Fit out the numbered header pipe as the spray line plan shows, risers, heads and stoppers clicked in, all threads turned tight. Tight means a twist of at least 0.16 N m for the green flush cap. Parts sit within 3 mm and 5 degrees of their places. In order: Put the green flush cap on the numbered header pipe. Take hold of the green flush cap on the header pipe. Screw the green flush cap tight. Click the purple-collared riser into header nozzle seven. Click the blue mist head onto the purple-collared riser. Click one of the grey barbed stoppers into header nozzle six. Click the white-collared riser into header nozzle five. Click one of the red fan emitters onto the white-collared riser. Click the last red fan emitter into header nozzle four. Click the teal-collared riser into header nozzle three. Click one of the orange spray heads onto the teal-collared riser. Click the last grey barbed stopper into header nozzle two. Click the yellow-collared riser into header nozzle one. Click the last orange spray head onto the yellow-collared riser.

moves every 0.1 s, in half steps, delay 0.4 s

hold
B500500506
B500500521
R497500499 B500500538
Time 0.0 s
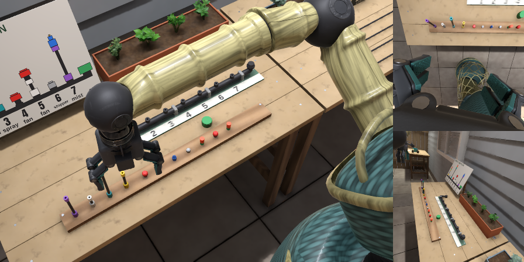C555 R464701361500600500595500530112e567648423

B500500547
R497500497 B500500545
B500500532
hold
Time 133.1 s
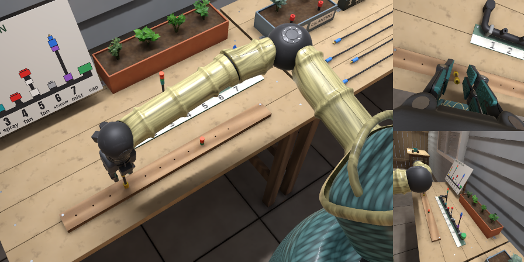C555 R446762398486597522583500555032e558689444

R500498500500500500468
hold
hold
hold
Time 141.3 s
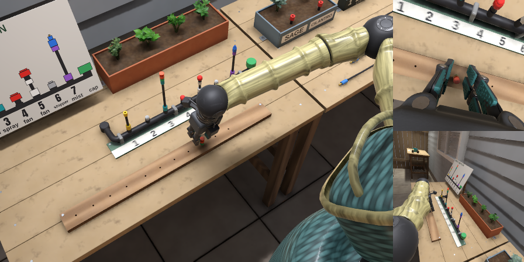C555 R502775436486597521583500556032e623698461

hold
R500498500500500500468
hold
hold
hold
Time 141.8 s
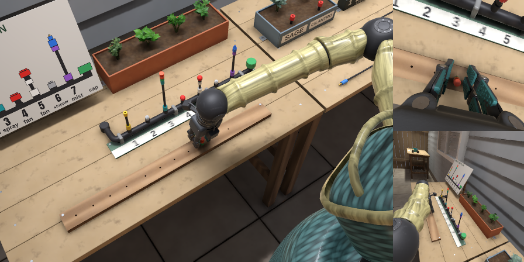C555 R502778436486597521583500556032e623699461

hold
hold
R500488500
R500476500
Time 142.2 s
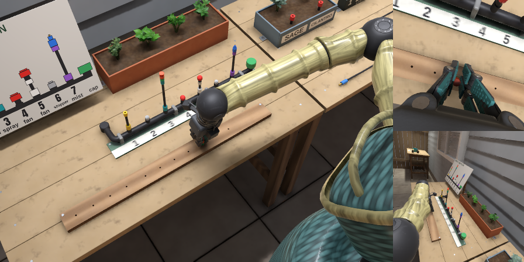C555 R502778436486597521583500556013e623699461

R492460500
R480452502
R458444507e468476498
R438440509e446476496
R424438511e433472494
R418436511e432468492
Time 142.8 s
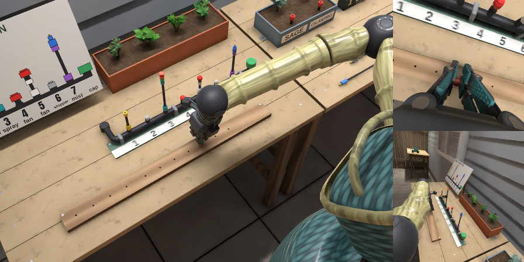C555 R502773437486597521583500556013e623696461

R418434511e429470489
R420432512
R420434512
R418434513
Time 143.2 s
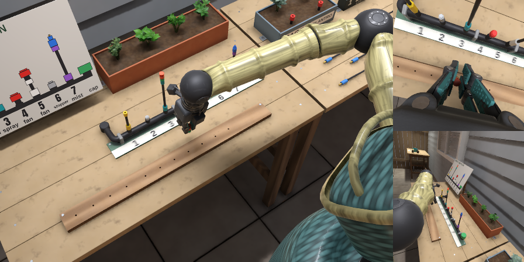C555 R490760438486597521583500555013e613691460

R414440512
R412448513
R416464514e426494477
R426484513
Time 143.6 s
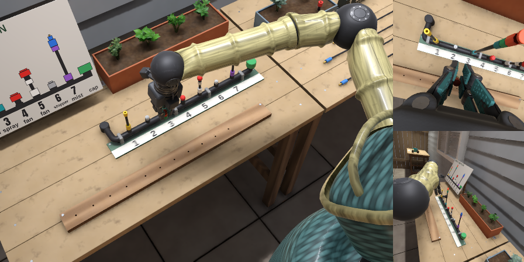C555 R473746441486597521583500555013e598684457

R440508510
R456524507
R474532504
R490532501
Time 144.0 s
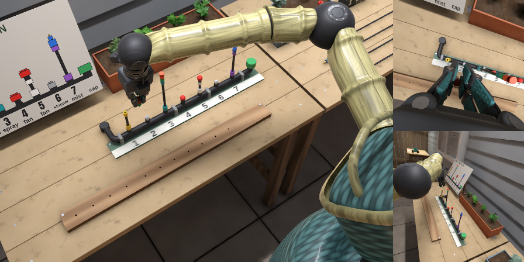C555 R454735444487597521583500555013e581679452

R500520500
hold
R500500500
hold
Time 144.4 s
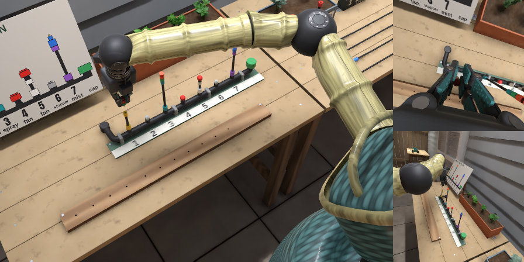C555 R444739445486597521583500555013e572682449

R501502502
R503510501
R502516499
R500518500
